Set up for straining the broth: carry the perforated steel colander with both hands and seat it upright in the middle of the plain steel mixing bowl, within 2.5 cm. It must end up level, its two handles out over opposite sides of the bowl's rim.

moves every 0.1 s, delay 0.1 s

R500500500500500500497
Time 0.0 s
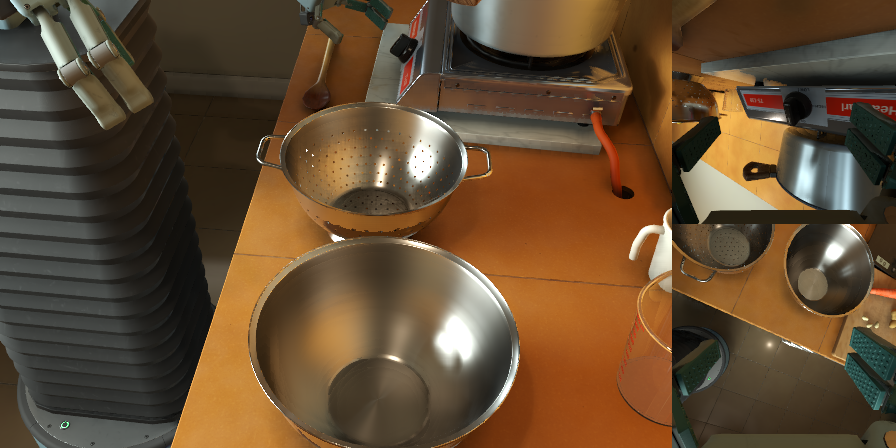C543 R452578381543590493528480406120e368528370 L510639530567535434567509573120e412625573

R501501500502501500500
R504502501505502500491
R508504502511504500500
R512507503517506500487
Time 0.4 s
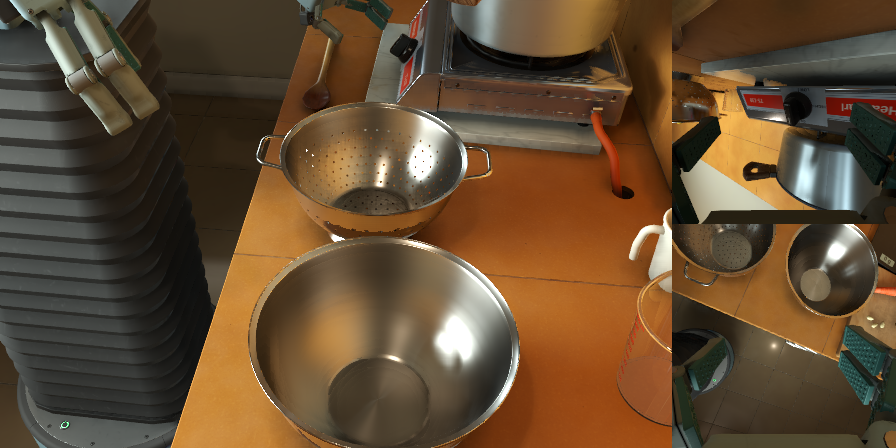C543 R453579381543590497526484405109e369528370 L510639530567535434567509573120e412625573

R516509503523508500500
R519511504526510499485
R520512504528512499500
R520512505529512498485
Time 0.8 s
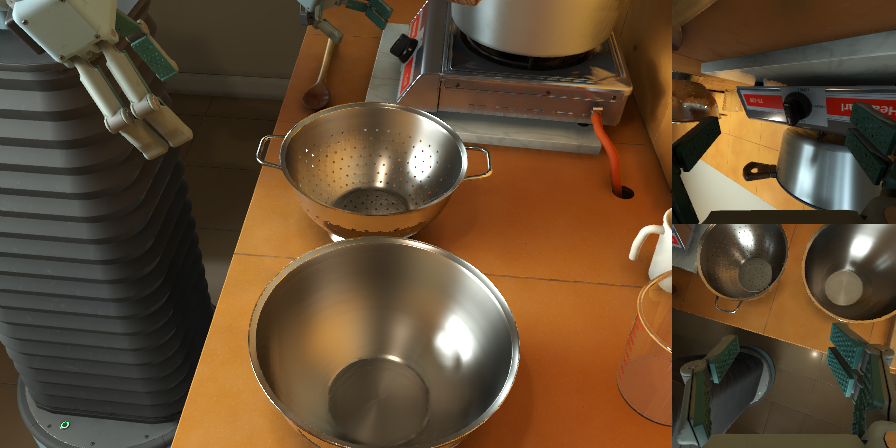C543 R459583382544587522514517403087e373532367 L510639530567535434567509573120e412625573

R521511505530513497500
R520511504529513496485
R519511503528514496500
R519511502527514495485
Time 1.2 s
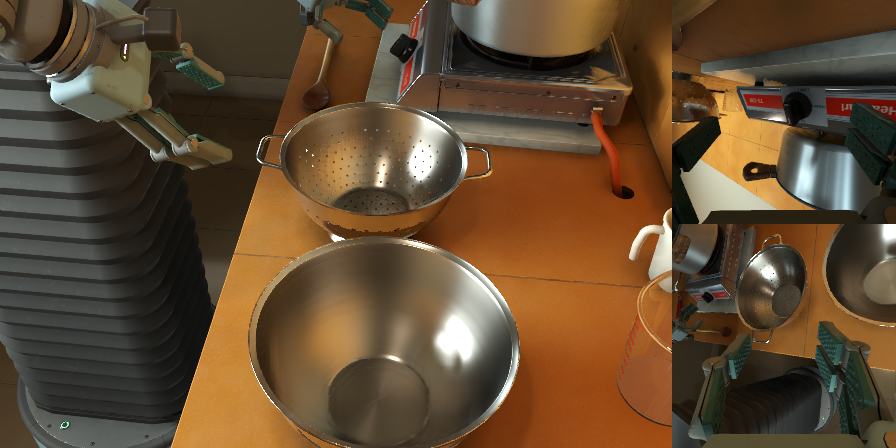C543 R467588384552571547499556417065e377541364 L511639530567535434567509573120e412625573

R519510502528515494500
R518510502528516493487
R518509502527516493500e492543496
R517508503526516493495e495532499
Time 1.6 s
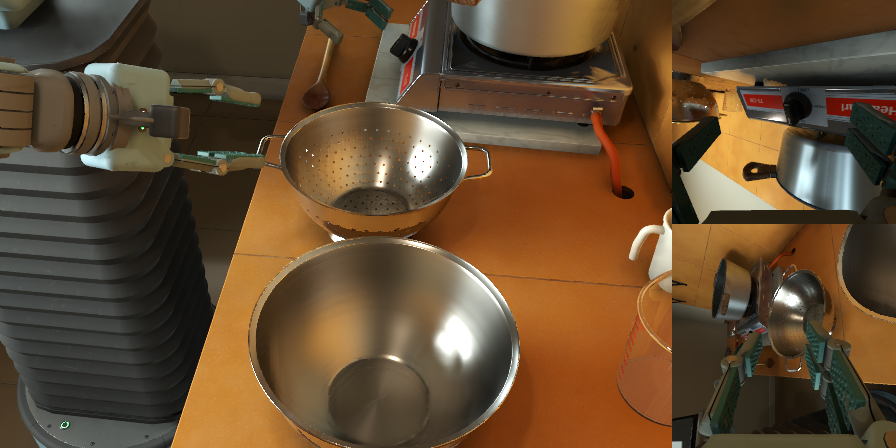C543 R475592385569544558490584447044e377556361 L511639530567535434567509573120e412625573

R516508502526517493500e496520500
R514508501526519494500e492527501
R511510500523519495500e490541503
R509507500520516496500
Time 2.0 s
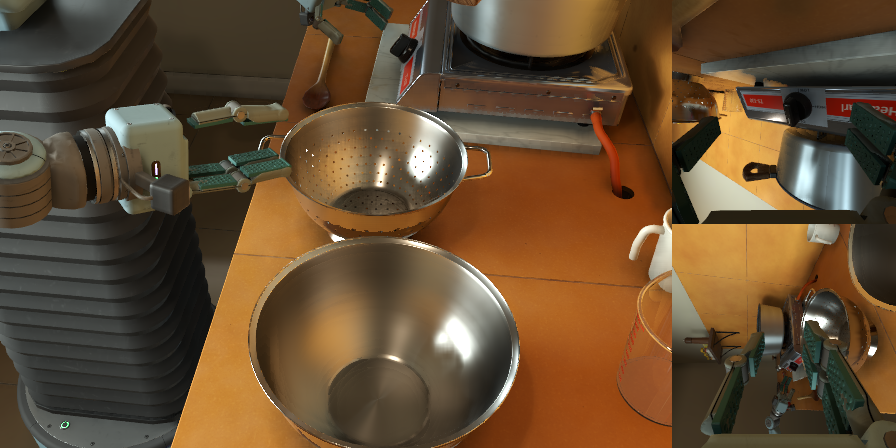C543 R481596386585518550489598484041e375568360 L511639530567535434567509573120e412625573

R507505500516512497500
R505503501512509498500
R503501502507505499500
hold
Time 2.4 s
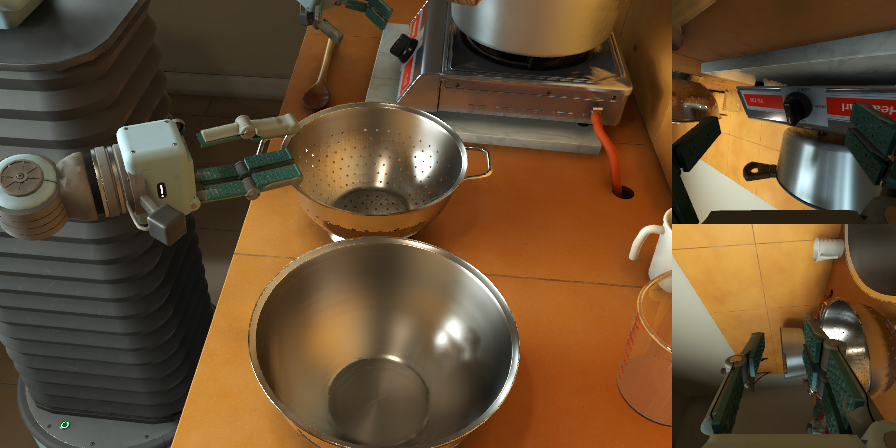C543 R483598386593505538492600506041e371583363 L510639530567535434567509573120e412625573

hold
hold
R500500500
hold
hold
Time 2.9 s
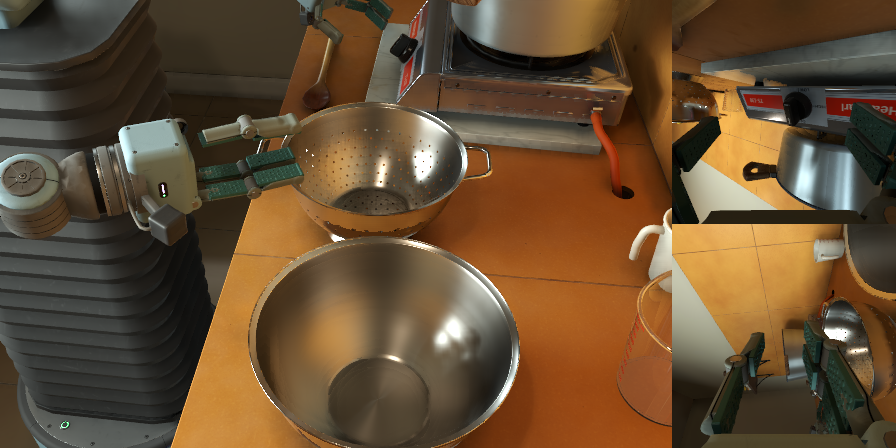C543 R484598386593504537492599507041e371584364 L510639530567535434567509573120e412625573

R503497495503503500500
R510491483511509500500
R518484468522517499500
R524481454535524498500
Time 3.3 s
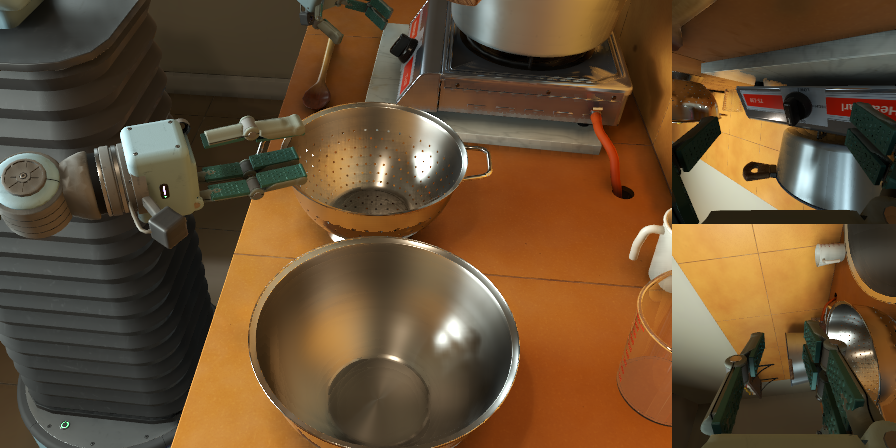C543 R485596383595502533493599513041e372585364 L510639530567535434567509573120e412625573

R527486449548526499500
R531495453560525500500
R538505470571520502500
R548513499576511506500
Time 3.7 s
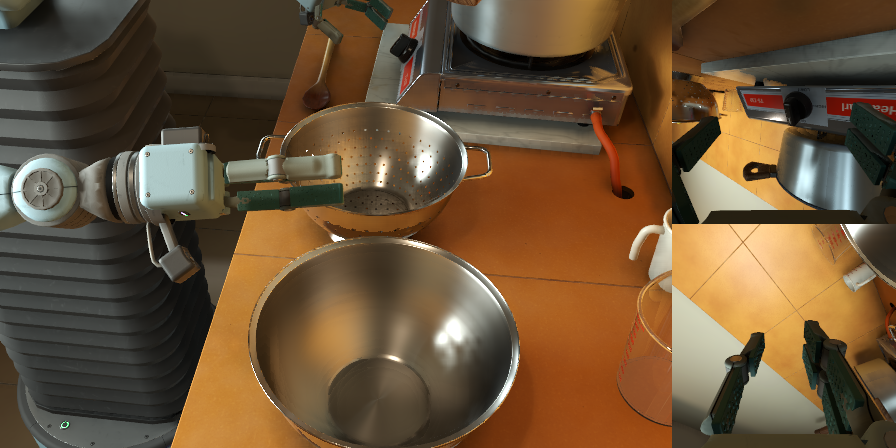C543 R496591363600493497507571570041e379599370 L510639530567535435567508573120e412625573

R554516533571501511500
R550517557553492519500
R536518564528485525500
R518519557505480527500
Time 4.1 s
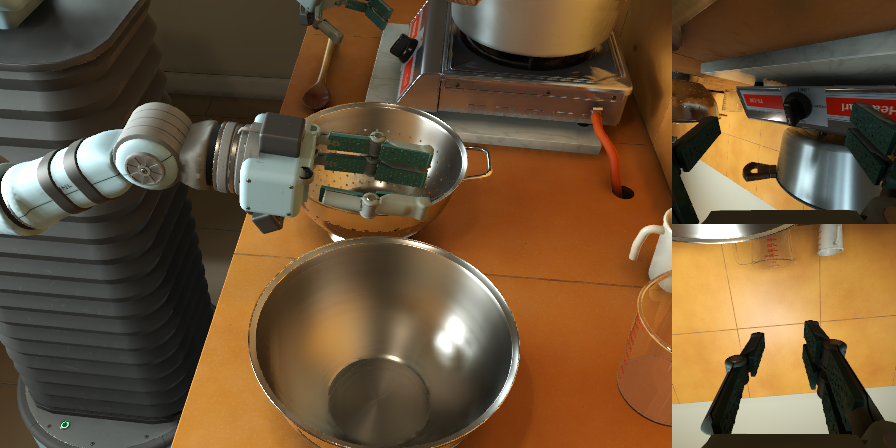C543 R516597372598517494508485599041e405611386 L511639530567535435567508574120e412625573

R504520546493477526500
R494518535488477522500
R491513526488479517500
R491509519491483512500
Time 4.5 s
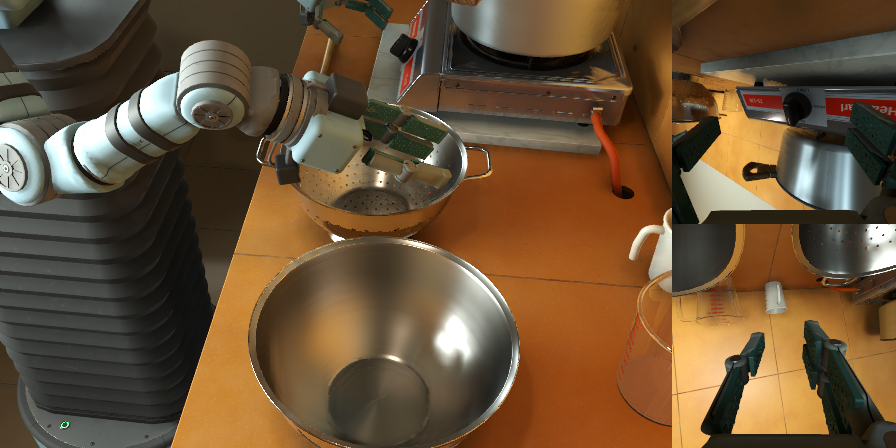C543 R520605392585550519486487598041e421606393 L510639530567535435567509573120e412625573

R494505511495489508500
hold
R499500501
hold
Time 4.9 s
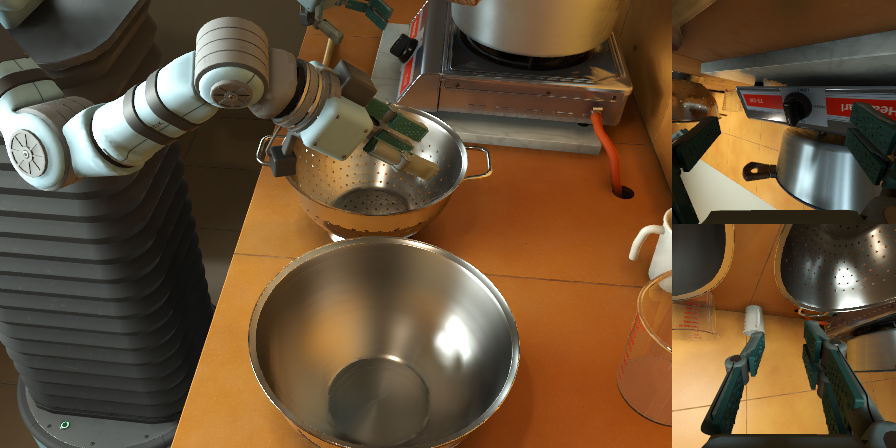C543 R518608397574561527471493595041e425603395 L511639530567535434567509573120e412625573

hold
R500504500
R501510501
R502518501
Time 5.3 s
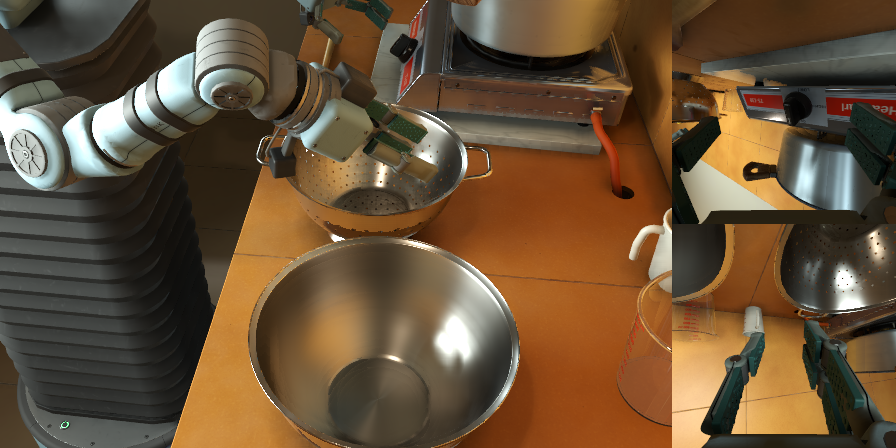C543 R518609397574561527471493595041e425603395 L510639530567535434567509573120e412625573

R502523501
R502528501
R502529501
R501528501
